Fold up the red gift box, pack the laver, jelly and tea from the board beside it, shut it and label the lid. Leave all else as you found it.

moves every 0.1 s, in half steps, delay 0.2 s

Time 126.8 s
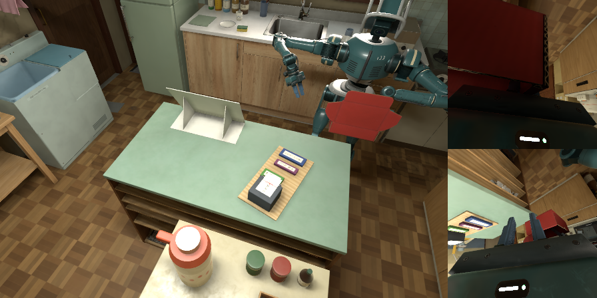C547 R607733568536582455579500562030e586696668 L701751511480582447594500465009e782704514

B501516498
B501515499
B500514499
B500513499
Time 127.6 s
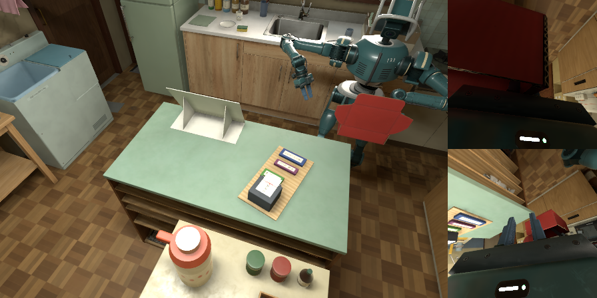C547 R618733563535582454579500561030e598696663 L711751505479582447593500464009e793704507

B501508499
B501507500
B500505500
B500504500
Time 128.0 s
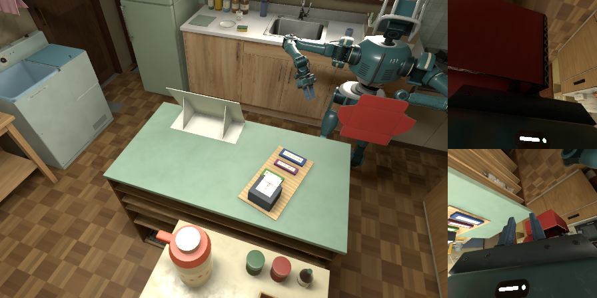C547 R621733561535582454579500561030e601696661 L714751502479582447593500464009e795704505

B500503499
hold
hold
hold
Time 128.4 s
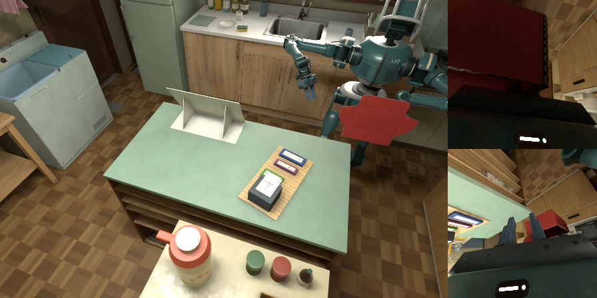C547 R622733560535582454579500561030e603696660 L716751502479582447593500464009e797704504

B500501500
B502503498
B504507496
B506511495
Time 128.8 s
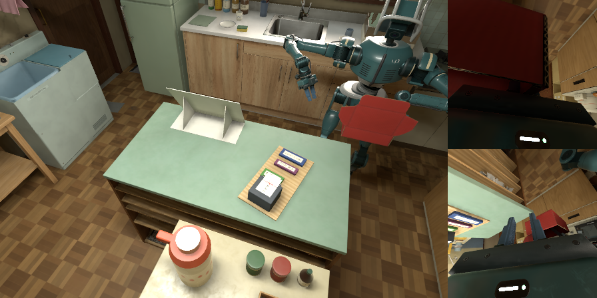C547 R622733560535582454579500561030e603696660 L716751502479582447593500464009e797704503

B508515493
B510518491
B512521489
B513524487
